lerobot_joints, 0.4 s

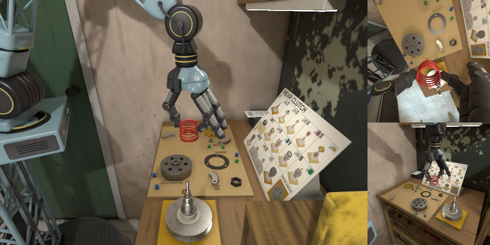R joints 22 18 -10 114 4 48 14, 554 -283 262, 2 0 -100, 67 -74 1, 54, tips 0 -40 176, 30 98 175, 0 37 178, -30 108 170. Torso joints 530. Camera 329 -831 570, 31 83 -46, 93 -37 -4
{"j1.pos": 21.7, "j2.pos": 17.7, "j3.pos": -9.7, "j4.pos": 114.1, "j5.pos": 4.5, "j6.pos": 47.6, "j7.pos": 13.7, "grip.pos": 35, "thumb_x.pos": 0.0, "thumb_y.pos": -39.9, "thumb_z.pos": 175.8, "index_x.pos": 30.3, "index_y.pos": 98.4, "index_z.pos": 175.4, "middle_x.pos": 0.0, "middle_y.pos": 36.9, "middle_z.pos": 178.1, "ring_x.pos": -30.3, "ring_y.pos": 107.9, "ring_z.pos": 170.4, "t1.pos": 530.1}

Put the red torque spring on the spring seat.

{"j1.pos": 29.9, "j2.pos": 18.3, "j3.pos": -12.1, "j4.pos": 110.6, "j5.pos": 5.2, "j6.pos": 50.8, "j7.pos": 4.6, "grip.pos": 26, "thumb_x.pos": 0.0, "thumb_y.pos": -27.8, "thumb_z.pos": 173.6, "index_x.pos": 30.3, "index_y.pos": 99.2, "index_z.pos": 174.8, "middle_x.pos": 0.0, "middle_y.pos": 17.7, "middle_z.pos": 173.8, "ring_x.pos": -30.3, "ring_y.pos": 107.5, "ring_z.pos": 170.9, "t1.pos": 530.1}
